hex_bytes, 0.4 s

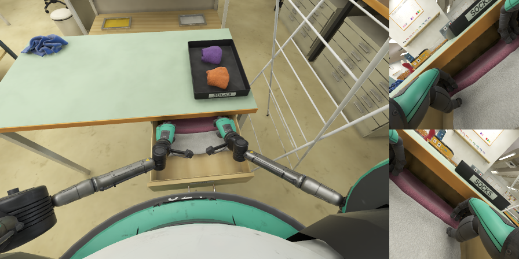R 110 665 386, -9 92 38, -20 -39 90, 25, tips 15 27 125, 21 66 125, 4 66 125, -13 66 122, -28 69 109. L -100 668 361, 0 92 39, -2 39 -92, 25, tips 15 -27 125, 21 -66 126, 4 -66 125, -12 -67 121, -28 -68 109. Base. Head -6 57. Camera 1368, 0 87 50, 100 0 0

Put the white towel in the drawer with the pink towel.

8038836CA800800800BF080080080080080080080180F8068008008008008008007FF7836C7800800800BDF8007F17FF800800800800800800800800800800800800800800800800800
